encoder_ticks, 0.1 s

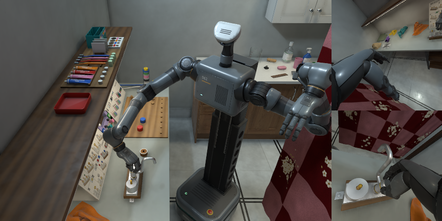R joints 50 37 -44 67 95 -78 -75, 614 -143 123, 0 0 -100, -17 99 0, 22, tips 17 28 123, 25 65 124, 6 67 124, -13 40 63. L joints -24 67 89 135 107 -114 23, 267 440 545, 0 0 -100, -100 0 0, 96, tips 17 13 122, 29 -106 123, 6 -107 125, -18 -107 121. Torso joints 776. Base. Camera 1124 594 1158, -58 -56 -60, -69 72 0
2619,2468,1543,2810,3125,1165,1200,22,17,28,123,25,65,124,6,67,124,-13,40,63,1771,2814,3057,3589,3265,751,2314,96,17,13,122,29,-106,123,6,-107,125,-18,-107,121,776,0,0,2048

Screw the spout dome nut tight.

2525,2542,1551,2996,3009,1342,1538,7,23,70,102,23,43,116,6,45,114,-13,40,61,1771,2814,3055,3588,3263,752,2313,96,17,13,122,29,-106,123,6,-107,125,-18,-107,121,776,0,0,2048
